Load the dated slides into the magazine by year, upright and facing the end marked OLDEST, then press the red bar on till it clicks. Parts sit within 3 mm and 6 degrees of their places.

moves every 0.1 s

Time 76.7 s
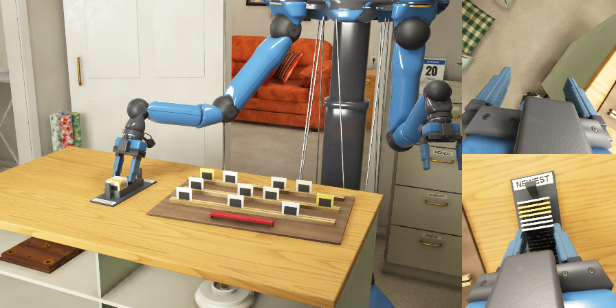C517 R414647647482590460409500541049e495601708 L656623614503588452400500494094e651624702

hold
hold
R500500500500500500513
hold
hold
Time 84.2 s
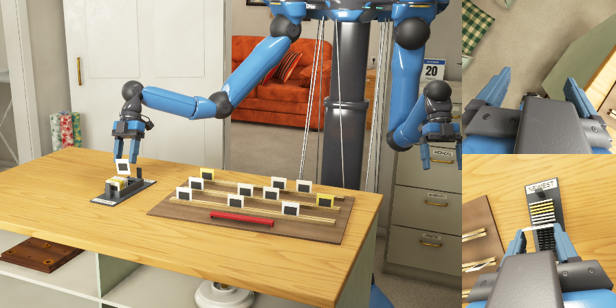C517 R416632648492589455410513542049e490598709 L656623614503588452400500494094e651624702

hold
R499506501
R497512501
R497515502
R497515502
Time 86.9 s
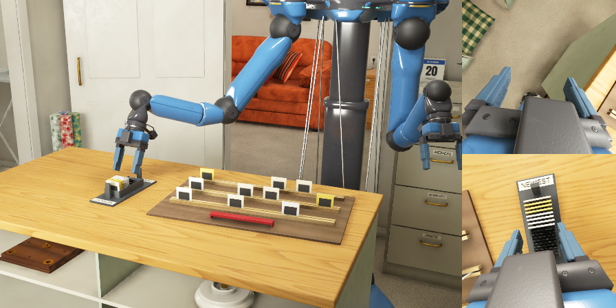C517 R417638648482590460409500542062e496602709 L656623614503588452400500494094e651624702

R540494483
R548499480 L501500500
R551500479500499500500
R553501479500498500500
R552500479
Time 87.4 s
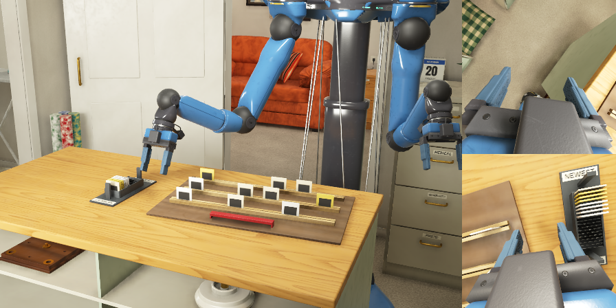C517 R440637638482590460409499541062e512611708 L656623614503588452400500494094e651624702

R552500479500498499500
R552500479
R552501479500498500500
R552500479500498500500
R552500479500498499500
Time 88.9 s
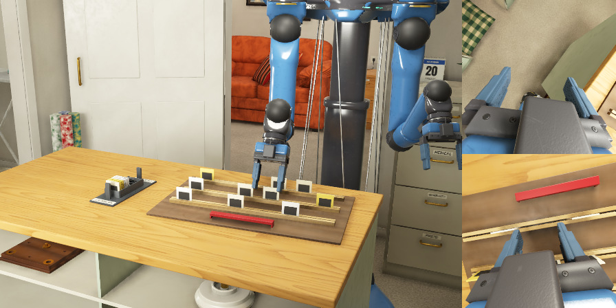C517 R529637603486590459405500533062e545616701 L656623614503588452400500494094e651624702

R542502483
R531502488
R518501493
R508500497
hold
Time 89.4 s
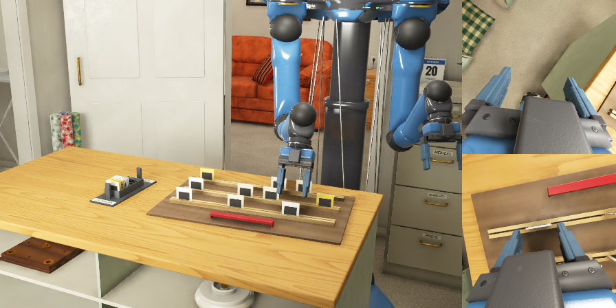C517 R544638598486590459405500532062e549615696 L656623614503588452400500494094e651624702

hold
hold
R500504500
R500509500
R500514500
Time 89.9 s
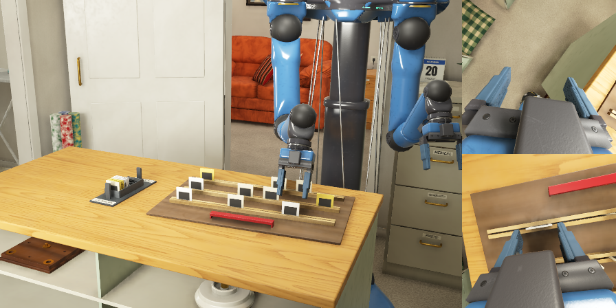C517 R544640598486590459405500532062e549615697 L656623614503588452400500494094e651624702

R500517500
R500515501
R500510501
R500504500
hold
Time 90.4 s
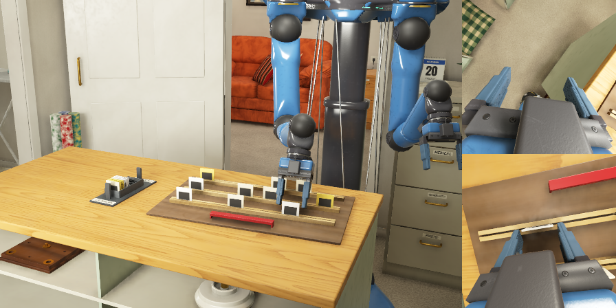C517 R544647598486590459405500532062e549616699 L656623614503588452400500494094e651624702

hold
R500500500500500500483
hold
hold
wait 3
R500499500
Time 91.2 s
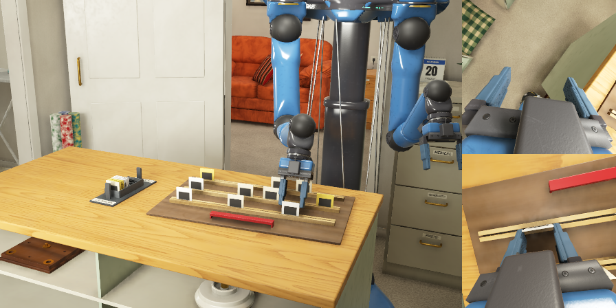C517 R544647598486590459405500532049e549616699 L656623614503588452400500494094e651624702

R500498500500500500495
R500497500
R500492500
R500485501
R498474501
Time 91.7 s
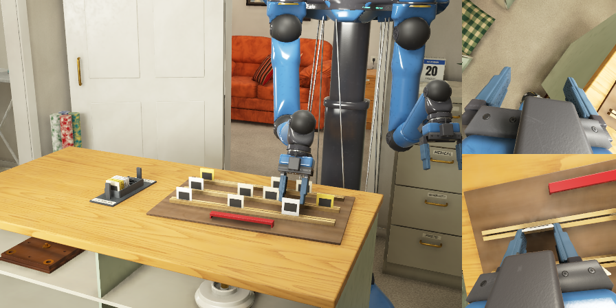C517 R544643598486590459405500532049e549615698 L656623614503588452400500494094e651624702

R494467503
R481472508
R467482513
R457491518500501499500
R453497520
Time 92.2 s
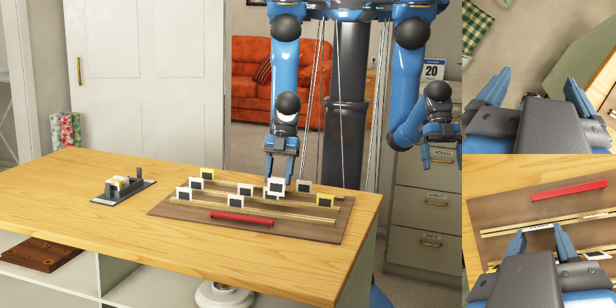C517 R531631603487590458405501532049e545615698 L656623614503588452400500494094e651624702

R452500521500501499500
R452500520500502499500
R452500520500502499500
R452500520499501499500
R452500520499502499500
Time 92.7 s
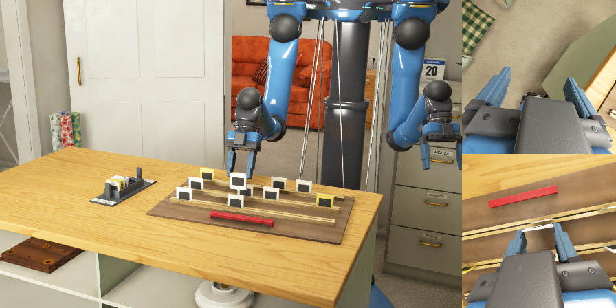C517 R504631614488590458406503534049e536617704 L656623614503588452400500494094e651624702

R452500520499502498500
R452500520500502498500
R452499520500502499500
R452499520499502499500
R452500521499502498500
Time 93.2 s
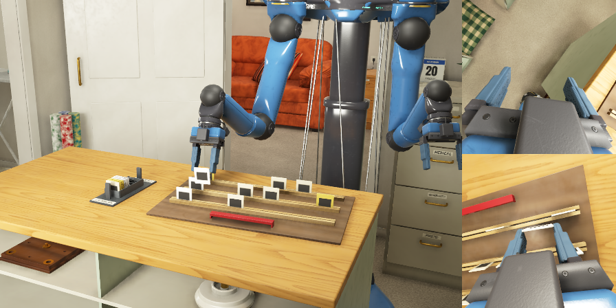C517 R477631625490590457407507537049e525616706 L656623614503588452400500494094e651624702

R452500521499502498500
R452500520499502499500
R452499520499502499500
R452499520500502499500
R452499520500502499500
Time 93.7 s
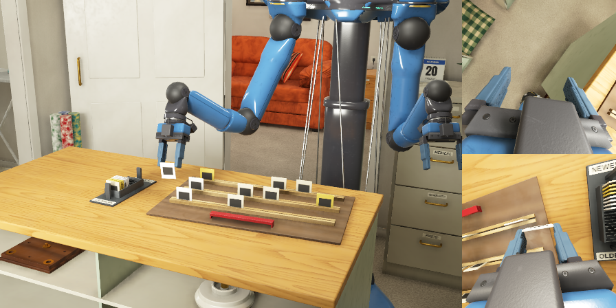C517 R450631636492589456409511540049e512611707 L656623614503588452400500494094e651624702

R452500520499501499500
R452500520499501499500
R452499520
R456499519
R462500517
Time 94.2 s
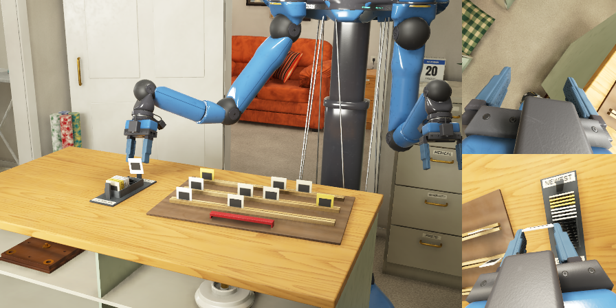C517 R426631645493589455410513541049e496602709 L656623614503588452400500494094e651624702

R475503511
R486505506
hold
R499500501
hold
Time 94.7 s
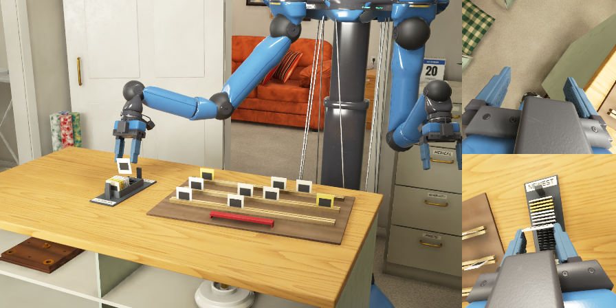C517 R416633649492589455410513541049e491599709 L656623614503588452400500494094e651624702

hold
R499506500
R498512501
R497515502
R496515502
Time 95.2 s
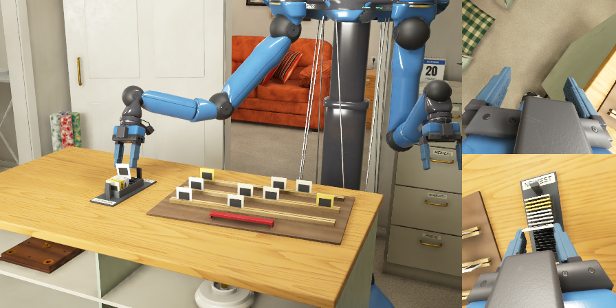C517 R415638650492589456410513541049e491599710 L656623614503588452400500494094e651624702

R496515502
R497514501
R500512500502500505500
R503511499504500509500
R503511499504501509500
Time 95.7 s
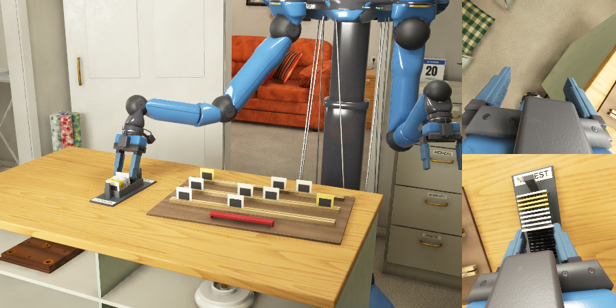C517 R415645650485590459409504542049e494601710 L656623614503588452400500494094e651624702

R502509499503501505500
R501505500501500502500
hold
hold
R500500500
R500500500500500500513
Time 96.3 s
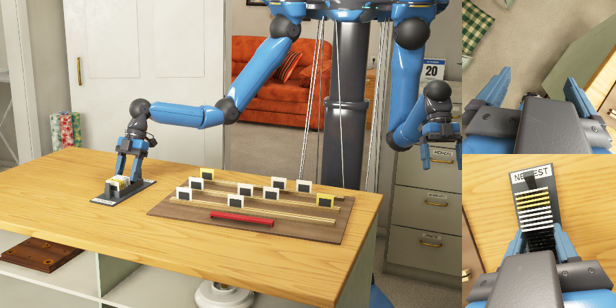C517 R415647650482590460409500542049e496603710 L656623614503588452400500494094e651624702

hold
hold
hold
R500499500
R500493500
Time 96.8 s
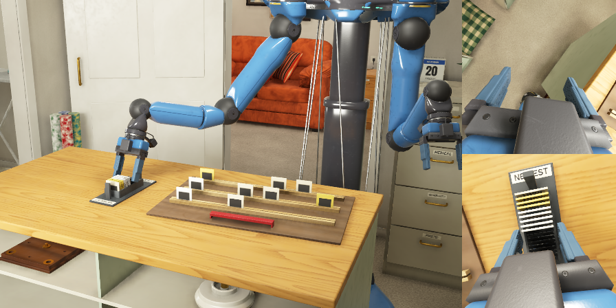C517 R415647650482590460409500542062e496603710 L656623614503588452400500494094e651624702

R501487500
R503479501
R508475502
R520481506
R534492510500499500500
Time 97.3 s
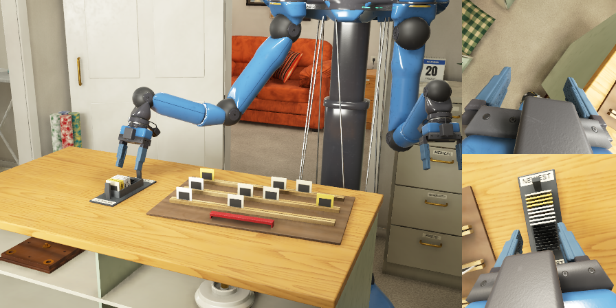C517 R420637651482590460409500542062e499605711 L656623614503588452400500494094e651624702

R544498512500498500500
R549500513500497500500
R551501514501496499500
R551501514501496499500
R551501514500496500500
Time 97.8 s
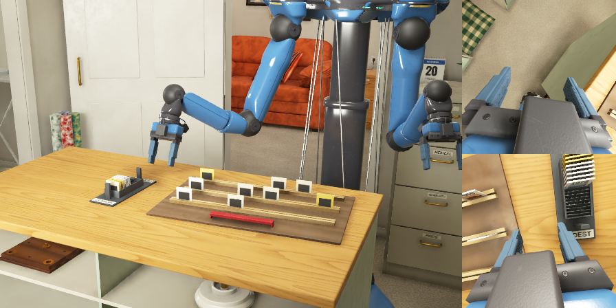C517 R446637659484590460407500537062e518617719 L656623614503588452400500494094e651624702

R551501513500496500500
R551501513500497499500
R551501514500497499500
R547502513
R540503511
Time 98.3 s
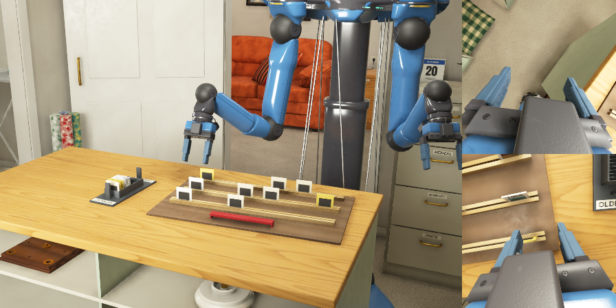C517 R473637666485590459405499532062e539623730 L656623614503588452400500494094e651624702

R528503508
R517503505
R508502502
hold
hold
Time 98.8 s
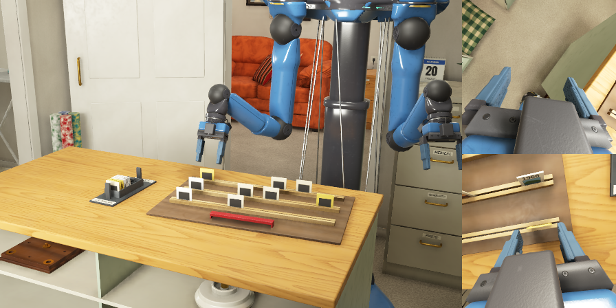C517 R481638669486590459405500532062e546624735 L656623614503588452400500494094e651624702

R500504500
R500509500
R500514500
R500517500
R500515500
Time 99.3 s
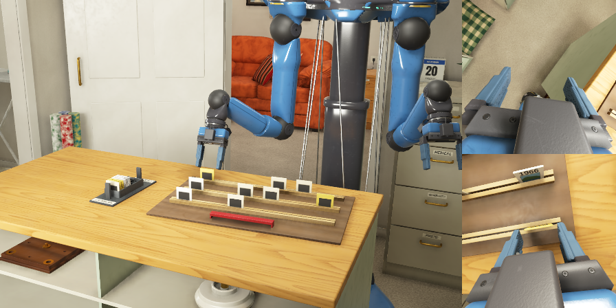C517 R481644669486590459405500532062e548624737 L656623614503588452400500494094e651624702

R500510500
R500504500
R500501500
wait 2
R500500500500500500483
hold
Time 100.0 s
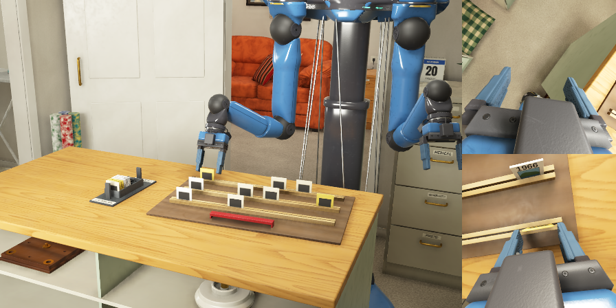C517 R481647669486590459405500532062e549624737 L656623614503588452400500494094e651624702

hold
hold
hold
hold
R500499500
R500498500500500500495
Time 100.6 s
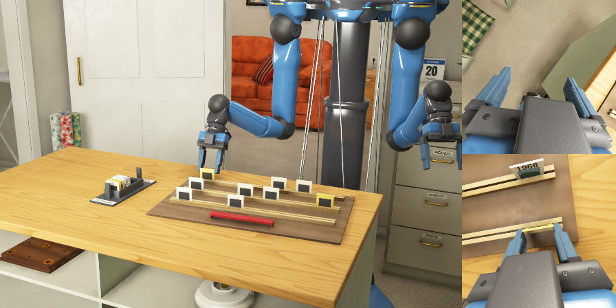C517 R481647669486590459405500532049e549624737 L656623614503588452400500494094e651624702

R500495500
R500490500
R499480500
R497469500
R488468497
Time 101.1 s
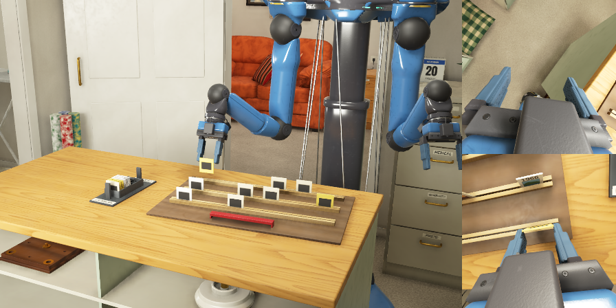C517 R481638669486590459405500532049e545624735 L656623614503588452400500494094e651624702

R474476493500500499500
R462487490500501498500
R454495488499502498500
R451499487499503497500
R450499487498504497500
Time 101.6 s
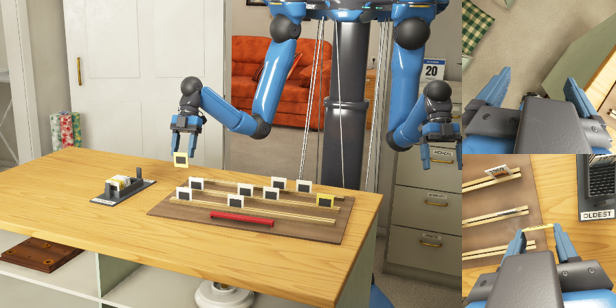C517 R460631663489590458406504535049e525620723 L656623614503588452400500494094e651624702

R450499487498504497500
R450500487498504496500
R450499486498504497500
R450500487498504498500
R453500488499503498500
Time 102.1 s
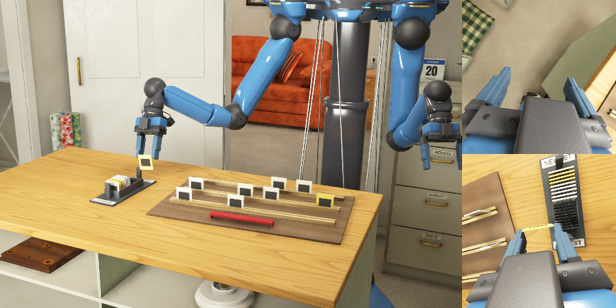C517 R430631655492589456410513541049e503609714 L656623614503588452400500494094e651624702

R457500489
R466502491
R480505495
R491505498
R497502499
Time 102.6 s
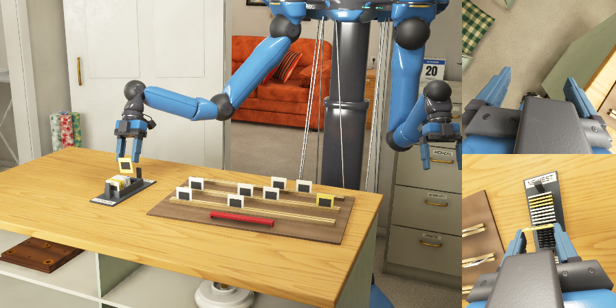C517 R417633651492589456410513542049e492600710 L656623614503588452400500494094e651624702

hold
hold
hold
hold
R499506500
R497512501
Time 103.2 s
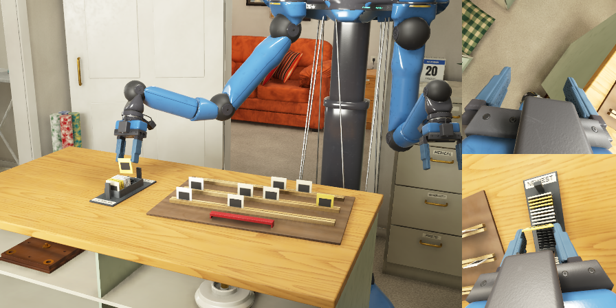C517 R417634651492589456410513542049e492600710 L656623614503588452400500494094e651624702

R496515502
R496515502
R497515502
R498514502500501501500
R500513501502501505500
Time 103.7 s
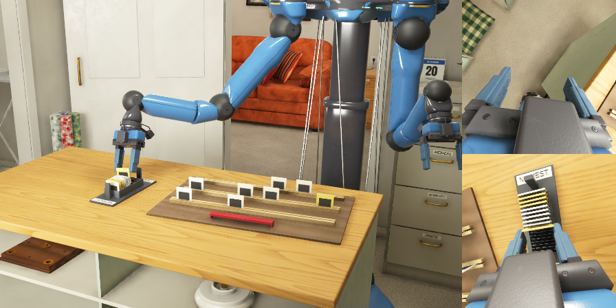C517 R415642652492589456410513542049e492600711 L656623614503588452400500494094e651624702

R503511499504500509500
R503511499504500509500
R502509499503500505500
R501505500501500502500
R500502500
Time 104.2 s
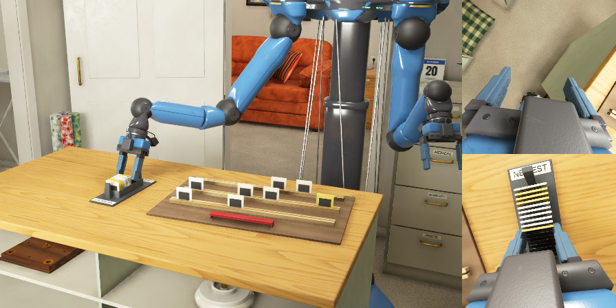C517 R416647652481590461409500543049e498604711 L656623614503588452400500494094e651624702

hold
hold
R500500500500500500513
hold
hold
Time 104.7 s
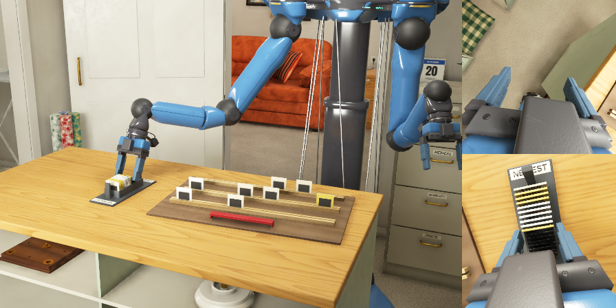C517 R416647652481590460410500543062e498604711 L656623614503588452400500494094e651624702

hold
R500496500
R500490500
R502482499
R505475498
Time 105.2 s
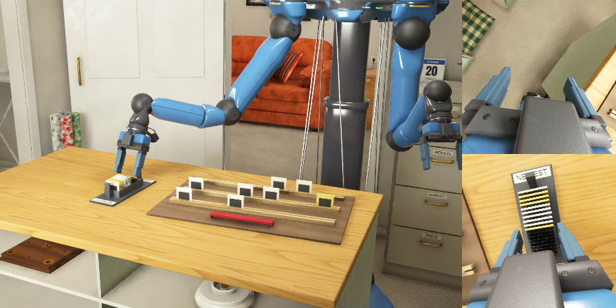C517 R416643651481590460410500543062e497604711 L656623614503588452400500494094e651624702

R515477493
R530488486
R542497480500499500500
R547499477500498500500
R549500477501497499500
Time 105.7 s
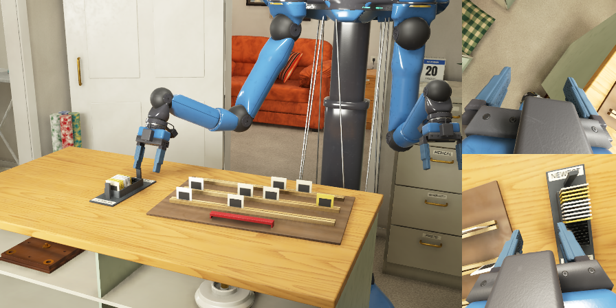C517 R433637643481590460409499541062e507610709 L656623614503588452400500494094e651624702

R550500477500497499500
R550500477500497500500
R549500477500497500500
R549500476500497499500
R550500477500497499500
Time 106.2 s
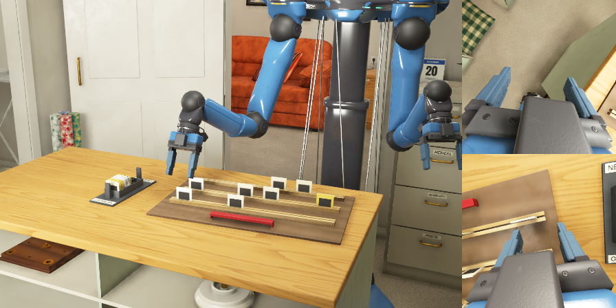C517 R464637629484590460407500536062e521615708 L656623614503588452400500494094e651624702

R550500477
R549500477500498500500
R549500477500497500500
R549500477
R547501478499498499500
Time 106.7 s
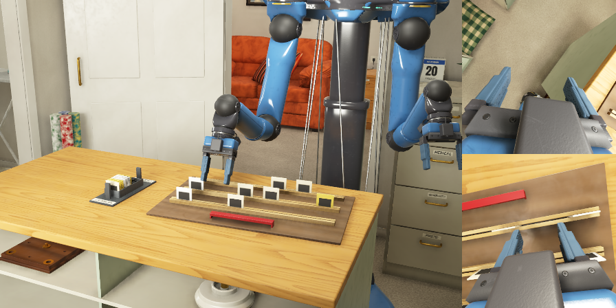C517 R491637617485590459406499533062e532617706 L656623614503588452400500494094e651624702

R544502479
R534503484
R523502490500500500500
R512501495
hold
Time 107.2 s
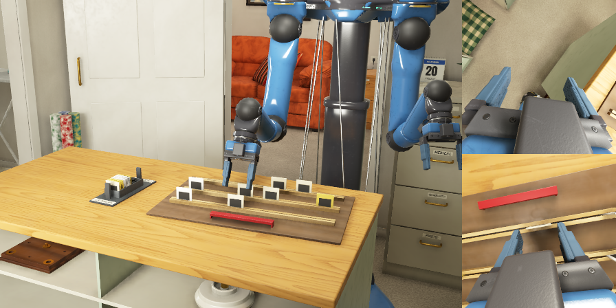C517 R505638611486590459405500532062e537617704 L656623614503588452400500494094e651624702

R500500500
R500500500
hold
R500502500
R500506500
R500511500
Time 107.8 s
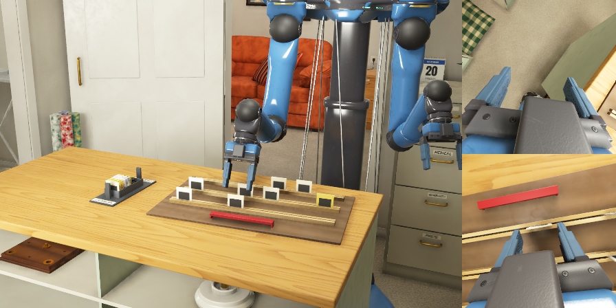C517 R505639611486590459405500532062e537618705 L656623614503588452400500494094e651624702

R500516500
R500516501
R500512501
R500507500
hold
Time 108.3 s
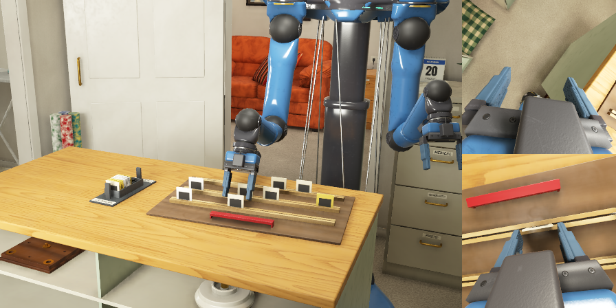C517 R505647611486590459405500532062e538618707 L656623614503588452400500494094e651624702

hold
hold
R500499500500500500483
hold
hold
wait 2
